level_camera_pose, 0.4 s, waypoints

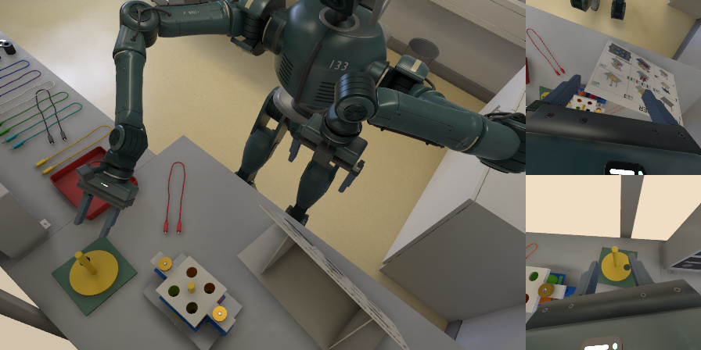R -275 743 312, -36 66 -67, -92 -11 38, 52. L 196 568 387, 0 100 0, 84 0 -55, 110. Base. Camera 941, 12 83 54, 99 -14 0
R431686328464566433408489538052 L549642347500600500584500445110 B500500500

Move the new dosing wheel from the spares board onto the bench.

R426699319459561432415501552052
